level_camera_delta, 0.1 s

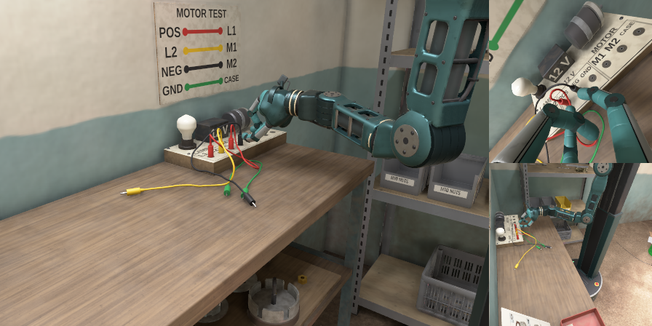R 13 270 1009, -60 59 54, 61 77 -18, 33, tips 0 30 106, 19 11 152, -19 11 153. Base. Camera 359, 0 34 94, 100 -1 0

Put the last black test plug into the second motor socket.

R503495491515494489499t500500499i500500500m500500500 B500500500
